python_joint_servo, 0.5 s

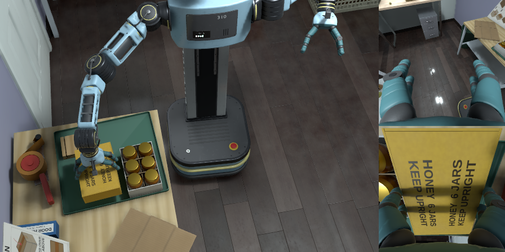R joints 63 51 -52 52 -113 92 -104, 548 -488 880, 0 0 -100, 17 -99 0, 112, tips 19 -76 124, 19 78 123, -19 78 124, -19 -77 124. L joints 103 134 -60 144 -63 65 -91, 330 367 1185, 80 -18 -57, -25 -97 -4, 112, tips 19 66 131, 19 -66 131, -19 -66 131, -19 66 131. Torso joints 684. Base. Camera 1488 -185 2547, -55 3 -84, 10 99 -3
right.servo_j([1.097, 0.894, -0.910, 0.913, -1.975, 1.607, -1.822])
right.gripper.move(0.112)
right.move_thumb(0.019, -0.076, 0.124)
right.move_index(0.019, 0.078, 0.123)
right.move_middle(-0.019, 0.078, 0.124)
right.move_ring(-0.019, -0.077, 0.124)
left.servo_j([1.797, 2.346, -1.042, 2.510, -1.098, 1.129, -1.594])
left.gripper.move(0.112)
left.move_thumb(0.019, 0.066, 0.131)
left.move_index(0.019, -0.066, 0.131)
left.move_middle(-0.019, -0.066, 0.131)
left.move_ring(-0.019, 0.066, 0.131)
torso.move(0.684)
base.move(0.000, 0.000, 0.000)

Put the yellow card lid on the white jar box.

right.servo_j([1.159, 0.923, -0.901, 1.000, -1.964, 1.710, -1.772])
right.move_thumb(0.019, -0.068, 0.129)
right.move_index(0.019, 0.069, 0.128)
right.move_middle(-0.019, 0.064, 0.130)
right.move_ring(-0.019, -0.068, 0.128)
